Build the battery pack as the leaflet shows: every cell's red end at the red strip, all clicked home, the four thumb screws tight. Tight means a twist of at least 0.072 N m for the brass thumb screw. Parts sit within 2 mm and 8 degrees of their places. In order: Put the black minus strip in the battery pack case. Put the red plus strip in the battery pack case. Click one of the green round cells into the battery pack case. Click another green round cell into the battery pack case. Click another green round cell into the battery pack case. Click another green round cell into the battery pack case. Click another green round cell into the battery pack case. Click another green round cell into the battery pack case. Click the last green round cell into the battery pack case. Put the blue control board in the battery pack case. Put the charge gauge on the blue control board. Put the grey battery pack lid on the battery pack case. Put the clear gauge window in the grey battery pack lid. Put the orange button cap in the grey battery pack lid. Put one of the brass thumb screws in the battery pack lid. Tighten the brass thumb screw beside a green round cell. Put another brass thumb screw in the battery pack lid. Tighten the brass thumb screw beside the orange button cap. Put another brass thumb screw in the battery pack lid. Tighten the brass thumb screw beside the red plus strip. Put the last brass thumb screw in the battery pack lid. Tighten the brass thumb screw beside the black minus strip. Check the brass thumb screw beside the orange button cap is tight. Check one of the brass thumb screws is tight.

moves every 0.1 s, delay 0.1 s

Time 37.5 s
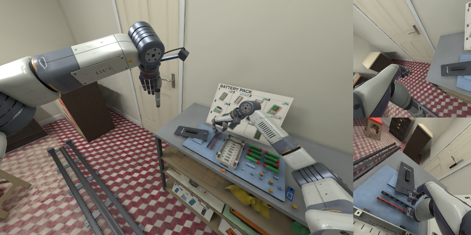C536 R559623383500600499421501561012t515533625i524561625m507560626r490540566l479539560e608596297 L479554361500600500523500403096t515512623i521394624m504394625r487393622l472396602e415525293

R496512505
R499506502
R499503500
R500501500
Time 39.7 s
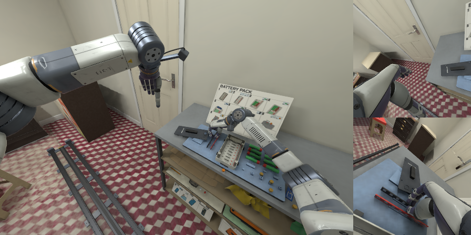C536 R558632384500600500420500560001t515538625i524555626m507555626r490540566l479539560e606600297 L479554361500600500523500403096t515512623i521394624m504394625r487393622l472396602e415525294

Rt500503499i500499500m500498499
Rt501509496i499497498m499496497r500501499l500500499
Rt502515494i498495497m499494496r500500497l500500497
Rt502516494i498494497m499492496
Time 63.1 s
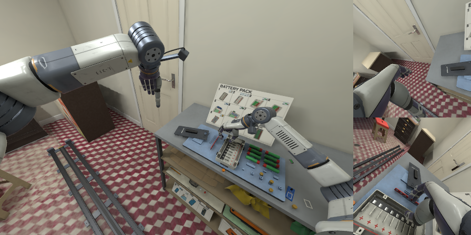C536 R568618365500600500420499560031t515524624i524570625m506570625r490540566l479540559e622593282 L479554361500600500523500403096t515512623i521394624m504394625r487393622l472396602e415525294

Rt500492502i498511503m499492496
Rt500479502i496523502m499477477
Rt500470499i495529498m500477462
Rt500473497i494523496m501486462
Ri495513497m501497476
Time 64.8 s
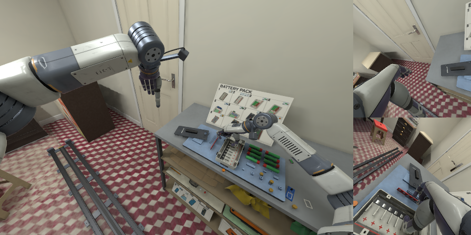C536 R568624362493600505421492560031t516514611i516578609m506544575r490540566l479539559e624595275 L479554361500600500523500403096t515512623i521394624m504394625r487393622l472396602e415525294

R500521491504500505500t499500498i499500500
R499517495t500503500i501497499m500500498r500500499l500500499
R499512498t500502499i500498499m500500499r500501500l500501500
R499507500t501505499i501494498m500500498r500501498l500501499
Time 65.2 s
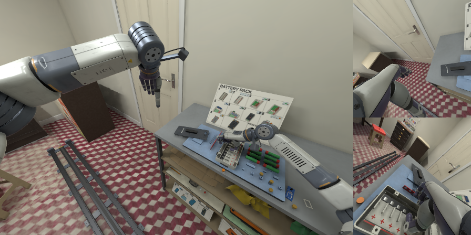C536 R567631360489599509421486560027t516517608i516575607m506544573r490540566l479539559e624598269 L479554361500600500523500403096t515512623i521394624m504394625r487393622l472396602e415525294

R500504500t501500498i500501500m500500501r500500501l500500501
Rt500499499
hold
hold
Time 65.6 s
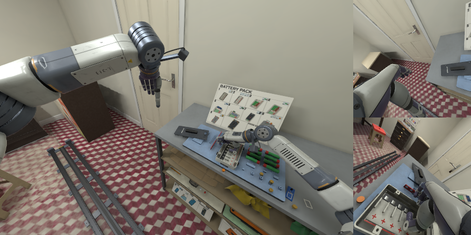C536 R567631360489599508421486560028t516517607i516577607m506544574r490540566l479539560e624599269 L479554361500600500523500403096t515512623i521394624m504394625r487393622l472396602e415525294

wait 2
R500501500
R500503500
R499507500
R499509500
R499510500
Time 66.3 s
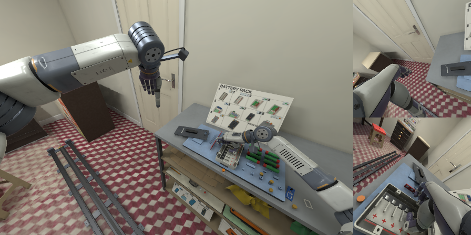C536 R567634360489599508421486560028t516517607i516577607m506544574r490540566l479539560e623600269 L479554361500600500523500403096t515512623i521394624m504394625r487393622l472396602e415525294

R499508500
R499505500
R500503500
hold
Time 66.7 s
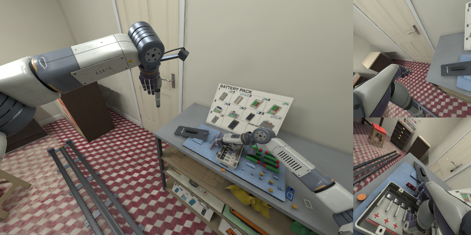C536 R567636360489599508421486560028t516517607i516577607m506544574r490540566l479539560e623601269 L479554361500600500523500403096t515512623i521394624m504394625r487393622l472396602e415525294

hold
R499500501
R498500501
R497500502
R497500502
R497500502
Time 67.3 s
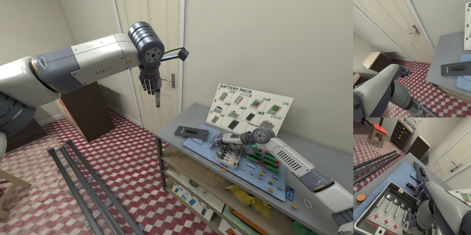C536 R566636360489599508421486560028t516516607i516577607m506544574r490540566l479539560e622601269 L479554361500600500523500403096t515512623i521394624m504394625r487393622l472396602e415525294

R498500502t500501500
R497500503
R497500503
hold
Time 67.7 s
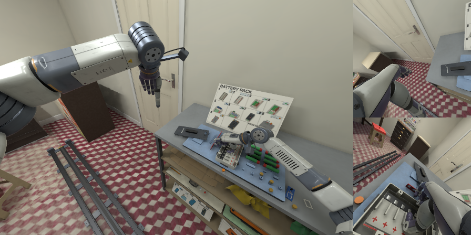C536 R565636361489599508421486560028t517517607i516577607m506544574r490540566l479539560e622601271 L479554361500600500523500403096t515512623i521394624m504394625r487393622l472396602e415525294

R499500501
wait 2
R499500501t499501499
R499499501
R499498501
hold
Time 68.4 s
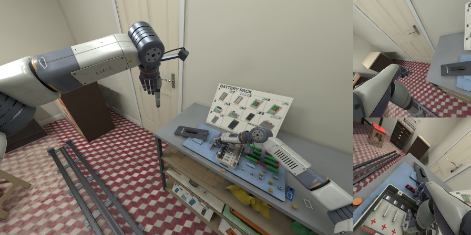C536 R564635361489599508421486560028t517517607i516577607m506544574r490540566l479539560e622601271 L479554361500600500523500403096t515512623i521394624m504394625r487393622l472396602e415525294

R499497502
R498497502
R498497502
R498498502t498501499
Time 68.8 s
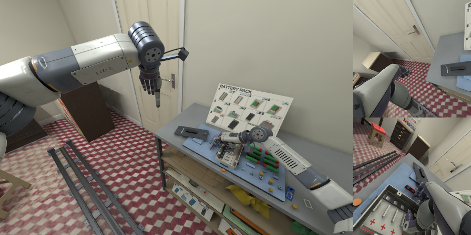C536 R564634362489599508421486560029t517516607i516577607m506544574r490540566l479539560e622601271 L479554361500600500523500403096t515512623i521394624m504394625r487393622l472396602e415525294

R498498502
R497499502
R497499502t499501499
R497499502
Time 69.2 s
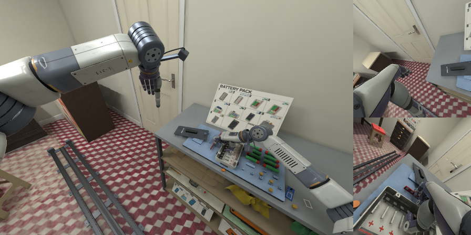C536 R564633362489599509421486560028t515517607i516577607m506544574r490540566l479539560e622601272 L479554361500600500523500403096t515512623i521394624m504394625r487393622l472396602e415525294

R497500502
hold
R498501502
R498501502
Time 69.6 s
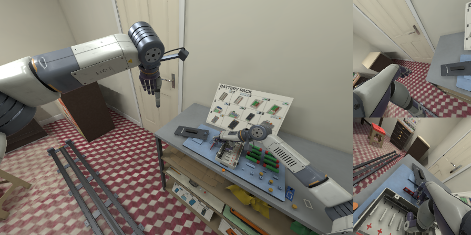C536 R563633363489599509421486560027t515518606i516577607m506544574r490540566l479539560e621601273 L479554361500600500523500403096t515512623i521394624m504394625r487393622l472396602e415525294

R498501502t501499500
R498501501
R498501501
hold
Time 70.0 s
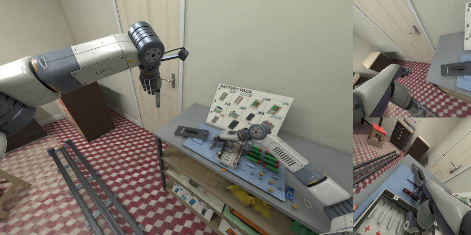C536 R563632363489599509421486560027t515518606i516577607m506544574r490540566l479539560e621601273 L479554361500600500523500403096t515512623i521394624m504394625r487393622l472396602e415525294

Rt501499500
hold
R500501500t501498500
hold
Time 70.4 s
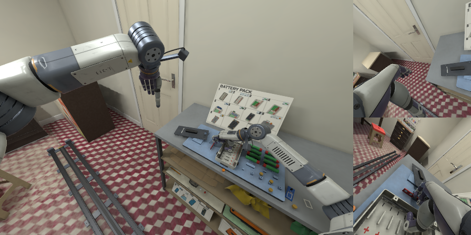C536 R562632363489599508421486560027t516518606i516577607m506544574r490540566l479539560e621601274 L479554361500600500523500403096t515512623i521394624m504394625r487393622l472396602e415525294

hold
hold
Rt500499500
hold
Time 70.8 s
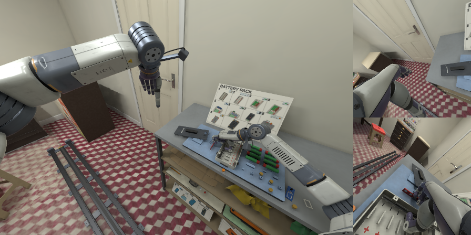C536 R562632363489599508421486560028t516517607i516577607m506544574r490540566l479539560e621601274 L479554361500600500523500403096t515512623i521394624m504394625r487393622l472396602e415525294

R499500500
R499499500
R500497500
R500493500
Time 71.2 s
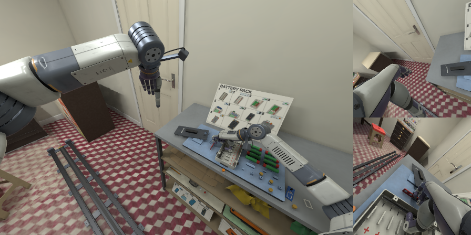C536 R562632363489599508421486560028t516516607i516577607m506544574r490540566l479539560e621601273 L479554361500600500523500403096t515512623i521394624m504394625r487393622l472396602e415525294

R500489500
R500486500t500501500
R500483500
R500481500
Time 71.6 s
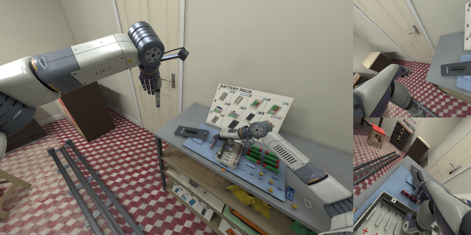C536 R562627363489599508421486560028t516517607i516577607m506544574r490540566l479539560e622599274 L479554361500600500523500403096t515512623i521394624m504394625r487393622l472396602e415525294

R500479501
R500481500
R500485500
R500491500
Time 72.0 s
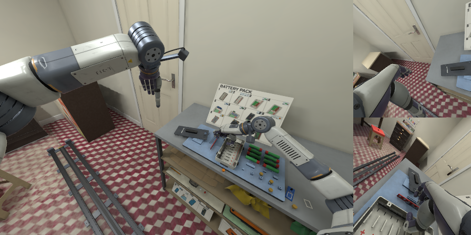C536 R562620363489599509421486560028t516517607i516577607m506544574r490540566l479539560e623596276 L479554361500600500523500403096t515512623i521394624m504394625r487393622l472396602e415525294

R500495500
hold
hold
hold
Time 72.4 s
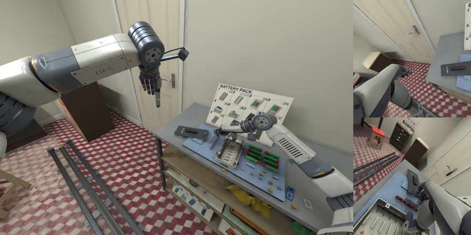C536 R562618363489599508421486560028t516517607i516577608m506544574r490540566l479539560e623596276 L479554361500600500523500403096t515512623i521394624m504394625r487393622l472396602e415525294

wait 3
Rt500499501i500501502m500500501
Rt501495508i500507510m500501511
Rt502486515i501520516m499510532
Rt498477515i505526513m499539547
Rt499478508i507519505m501559537
Ri506506500m502550516
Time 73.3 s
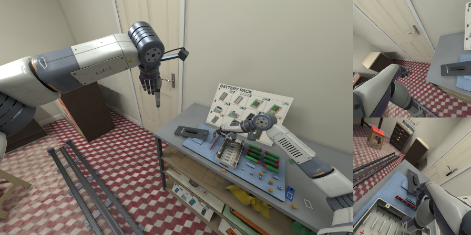C536 R562618363489599508421486560072t516498624i519603625m505567618r490540566l479539560e623596276 L479554361500600500523500403096t515512623i521394624m504394625r487393622l472396602e415525294

Rt500495499i503501500m501524502
Rt499497499m500509499
hold
hold
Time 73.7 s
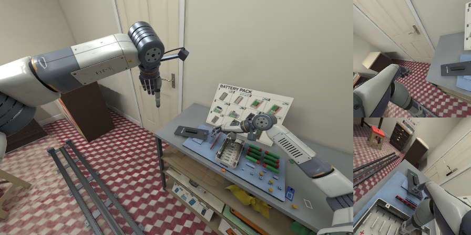C536 R562618363489599508421486560096t516489623i523605625m506605626r490540566l479539560e623596276 L479554361500600500523500403096t515512623i521394624m504394625r487393622l472396602e415525294

hold
Rt500516501i500488501m500488500
hold
Rt500514501i500488500m500488500
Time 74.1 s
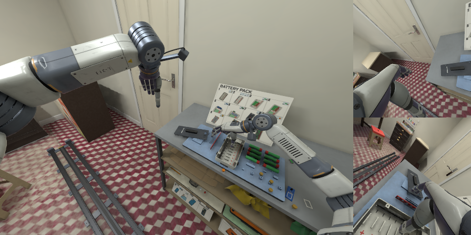C536 R562618363489599508421486560080t515500624i523595626m506597625r490540566l479539560e623596276 L479554361500600500523500403096t515512623i521394624m504394625r487393622l472396602e415525294

Rt500512500i500489500m500488500
Rt500513500i500488500m500488500
Rt500512500i500488500m500488500
Rt500511500i500489500m500488500
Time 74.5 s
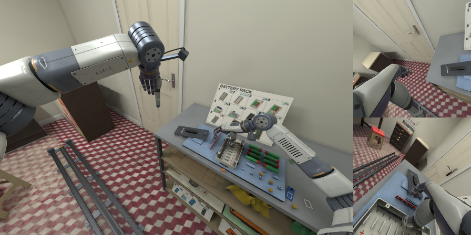C536 R562618363489599508421486560052t515515625i523581625m506583625r490540566l479539560e623596276 L479554361500600500523500403096t515512623i521394624m504394625r487393622l472396602e415525294

Rt500509500i500489500m500488500
Rt500500499i500499500m500499500r500500499l500500499
Rt500506499i500496499m500497499r500500498l500500498
Rt499500500i500498500m500499500r499500500l501500500
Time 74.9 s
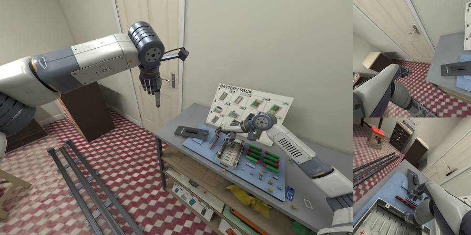C536 R562618363489599508421486560038t515521624i523574625m506575625r490540565l478539559e623596276 L479554361500600500523500403096t515512623i521394624m504394625r487393622l472396602e415525294

Rt500506499i500495499m500494499r500500499l500500499
Rt500500501i500498500m500497500r500500501l500500501
Rt500504500
Rt500498501i500502501m500501501
Rt500499500i500500501m500500501
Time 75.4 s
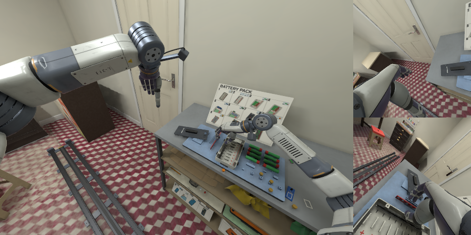C536 R562618363489599508421486560031t515524625i523571626m506571626r490540566l478539560e623596276 L479554361500600500523500403096t515512623i521394624m504394625r487393622l472396602e415525294

hold
Ri500499500m500499500
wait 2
R501501500
R502502501499500499500
R504505502498500498500
R506508502498500497500
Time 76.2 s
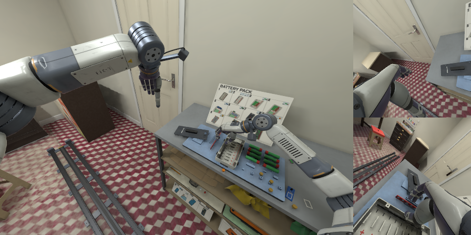C536 R563619363490599508421487560031t515524624i523570626m506570626r490540566l478539560e623596277 L479554361500600500523500403096t515512623i521394624m504394625r487393622l472396602e415525294

R508510502497500496500
R509511503497500496500
R509512503496500496500
R508513503497500496500
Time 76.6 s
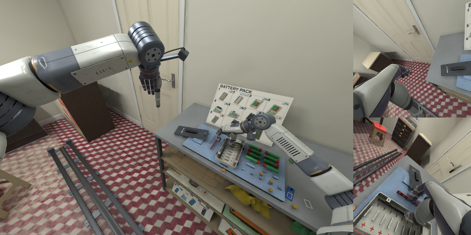C536 R566624364495600503420494560031t515524624i523570626m506570626r490540566l478539560e622595278 L479554361500600500523500403096t515512623i521394624m504394625r487393622l472396602e415525294

R507514503497500496500
R505515503498500496500
R502514502
R499510502
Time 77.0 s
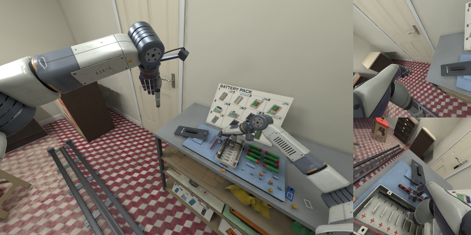C536 R568629365500600500420500560031t515524624i523570626m506570626r490540566l478539560e621596279 L479554361500600500523500403096t515512623i521394624m504394625r487393622l472396602e415525294

R497506502
R496503502
R496501503
R496500503
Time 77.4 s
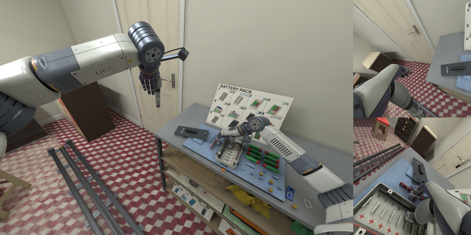C536 R568631366500600500420500560031t515524624i523570626m506570626r490540566l478539560e620597280 L479554361500600500523500403096t515512623i521394624m504394625r487393622l472396602e415525294

hold
R499500501
hold
hold
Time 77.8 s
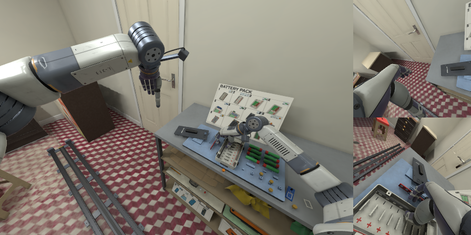C536 R567631367500600500420500560031t515524624i523570626m506570626r490540566l478539560e619598281 L479554361500600500523500403096t515512623i521394624m504394625r487393622l472396602e415525294

hold
R500499499
R502498498
R503496498
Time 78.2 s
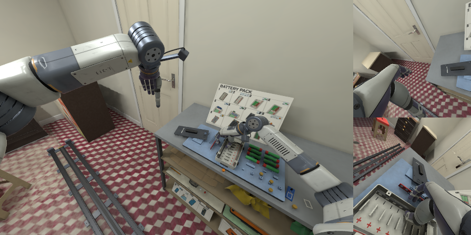C536 R567630366500600500420500560031t515524624i523570626m506570626r490540566l478539560e620597281 L479554361500600500523500403096t515512623i521394624m504394625r487393622l472396602e415525294

R503494498
R502491498
R501491499
R501492500
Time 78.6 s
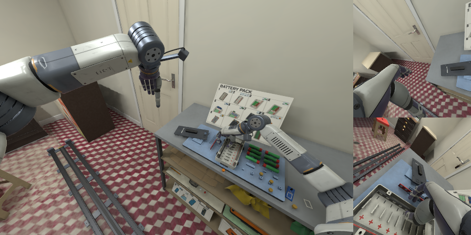C536 R568628366500600500420500560031t515524624i523570626m506570626r490540566l478539560e621596280 L479554361500600500523500403096t515512623i521394624m504394625r487393622l472396602e415525294

R501495500
hold
R500499500
hold
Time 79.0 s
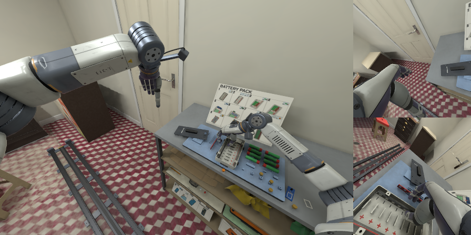C536 R568626366500600500420500560031t515524624i523570626m506570626r490540566l478539560e621595281 L479554361500600500523500403096t515512623i521394624m504394625r487393622l472396602e415525294

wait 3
R500498500t500505500i500494500m500494500
R499497501
R498495505t500505500i500494500m500494500
R496494509t500504500i500495500m500495500
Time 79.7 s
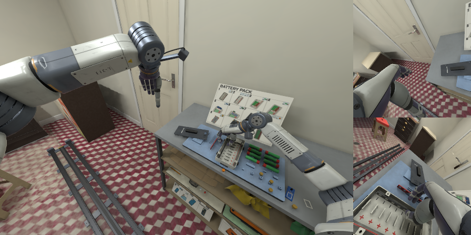C536 R568625366500600500420500560022t515528624i523565626m506565626r490540566l478539560e621595282 L479554361500600500523500403096t515512623i521394624m504394625r487393622l472396602e415525294

R493494514t500504500
R491496517t500502500m500499500
R491499516t500504499i500497499m500497499r500500499l500500499
R493500514t500502500i500499500m500499500r500501500l501500500
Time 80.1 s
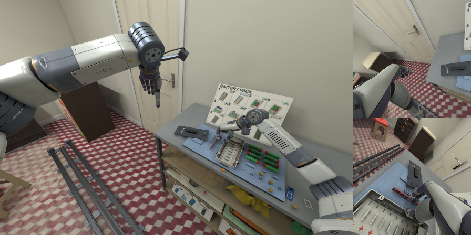C536 R565623371500600500420500560014t515532624i523561626m506561626r490540566l478539560e616597288 L479554361500600500523500403096t515512623i521394624m504394625r487393622l472396602e415525294

R493502515
R492504517i500501500r500500501
R493506514
R495507509
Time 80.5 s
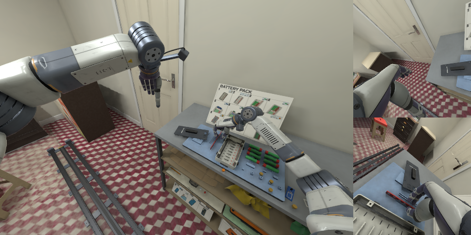C536 R562625378500600500420500560011t515533624i523560625m506560626r490540566l479539560e611598293 L479554361500600500523500403096t515512623i521394624m504394625r487393622l472396602e415525294

R498505504
R499503501
hold
hold
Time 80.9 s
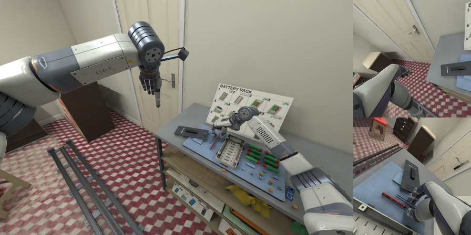C536 R561626379500600500420500560011t515533624i523560625m506560626r490540566l479539560e610599293 L479554361500600500523500403096t515512623i521394624m504394625r487393622l472396602e415525294

hold
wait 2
R501501500
R501503500
R501508500
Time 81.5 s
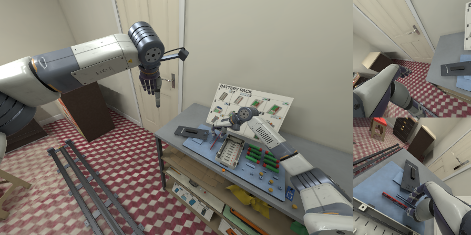C536 R561627379500600500420500560011t515533624i523560625m506560626r490540566l479539560e610599293 L479554361500600500523500403096t515512623i521394624m504394625r487393622l472396602e415525294

R500511500
R500512500
R500510500500499500500
R500507500
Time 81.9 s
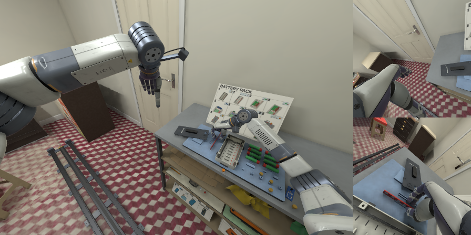C536 R561631379500600500420500560011t515533624i523560625m506560626r490540566l479539560e610600292 L479554361500600500523500403096t515512623i521394624m504394625r487393622l472396602e415525294

hold
hold
hold
Rt500505500i500495500m500494500
hold
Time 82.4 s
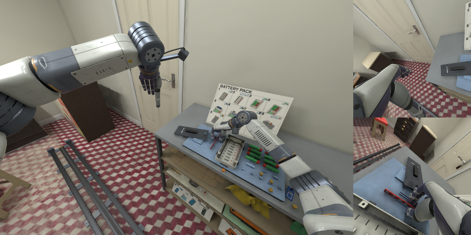C536 R561632379500600500420500560009t515534624i523559626m506559626r490540566l479539560e610601292 L479554361500600500523500403096t515512623i521394624m504394625r487393622l472396602e415525294

Rt500505500i500495500m500494499
Rt500505500i500494500m500495499
Rt500505500i500495500
Rt500504499i500498499m500498499r500500499
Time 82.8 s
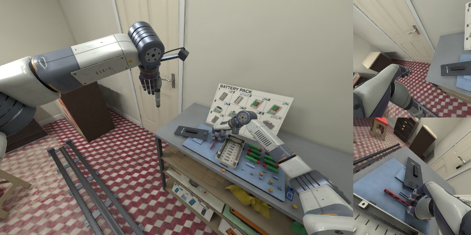C536 R561632379500600500420500560000t515538625i524553626m506554626r490540566l479539560e610601292 L479554361500600500523500403096t515512623i521394624m504394625r487393622l472396602e415525294

Rt501510496i499497498m500495497r500500497l500500498
Rt501516493i498494496m500493495l500500497
Rm499492496r500500497
R500500500i498492497m499491496r500500497l501500497
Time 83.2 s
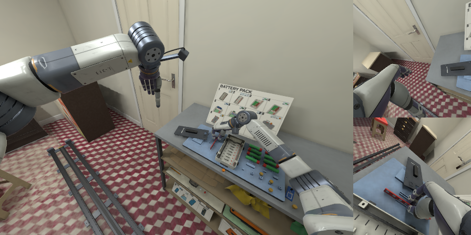C536 R561632379500600500420500560000t516541624i524554625m507553625r490540564l479539557e610601292 L479554361500600500523500403096t515512623i521394624m504394625r487393622l472396602e415525294

Rr500500497
R500498500r500500497l501501498
R500495500r500500497l500500498
R500490500
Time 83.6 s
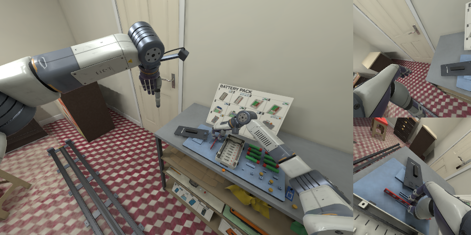C536 R561631379500600500420500560000t515540624i523553625m506553625r490540560l479540554e610600292 L479554361500600500523500403096t515512623i521394624m504394625r487393622l472396602e415525294

R500484500r500501497l500500498
R501478499
R504478494499500499500
R510483486498500497500t502515495r499501499l500501499
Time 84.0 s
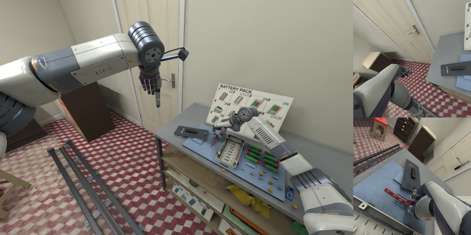C536 R562625379500600500420500560000t515540624i523553625m506553625r491541557l479540552e611598293 L479554361500600500523500403096t515512623i521394624m504394625r487393622l472396602e415525294

R516490476496500495500
R523496467495500494500
R527500461493500492500t502515494r500502499l500501499
R529502459493500492500
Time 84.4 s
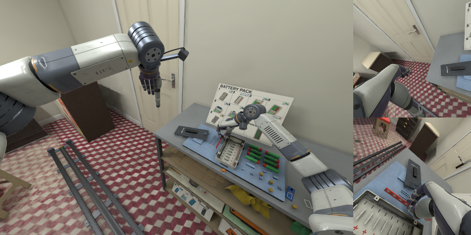C536 R569621368507600495420509559000t516540624i523553625m506553625r490541557l479541552e620592286 L479554361500600500523500403096t515512623i521394624m504394625r487393622l472396602e415525294

R526506463494500492500
R521510471495500494500
R513513482496500496500
R507512491
